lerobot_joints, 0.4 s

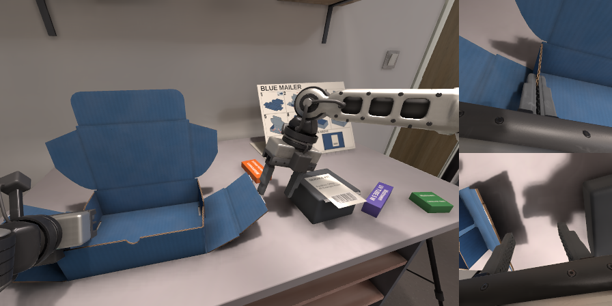R joints 115 44 -112 92 -60 76 -143, 474 -172 71, -2 28 -96, 8 -96 -28, 65. L joints 112 67 -123 140 -156 69 -85, 463 247 53, 85 6 -52, 7 -100 0, 2. Torso joints 284. Base. Camera 130 -13 348, 89 -12 -44, -14 -99 0
{"right_j1.pos": 114.7, "right_j2.pos": 43.8, "right_j3.pos": -111.5, "right_j4.pos": 91.8, "right_j5.pos": -59.7, "right_j6.pos": 75.9, "right_j7.pos": -143.1, "right_grip.pos": 59, "left_j1.pos": 111.8, "left_j2.pos": 67.3, "left_j3.pos": -123.2, "left_j4.pos": 139.6, "left_j5.pos": -156.1, "left_j6.pos": 69.4, "left_j7.pos": -84.8, "left_grip.pos": 2, "t1.pos": 283.8, "forward.pos": 0.0, "left.pos": 0.0, "turn_left.pos": 0.0}

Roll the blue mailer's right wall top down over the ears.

{"right_j1.pos": 108.2, "right_j2.pos": 45.1, "right_j3.pos": -104.2, "right_j4.pos": 91.9, "right_j5.pos": -51.0, "right_j6.pos": 68.5, "right_j7.pos": -145.4, "right_grip.pos": 59, "left_j1.pos": 111.2, "left_j2.pos": 67.0, "left_j3.pos": -123.8, "left_j4.pos": 138.7, "left_j5.pos": -155.4, "left_j6.pos": 68.5, "left_j7.pos": -84.9, "left_grip.pos": 0, "t1.pos": 283.2, "forward.pos": 0.0, "left.pos": 0.0, "turn_left.pos": 0.0}
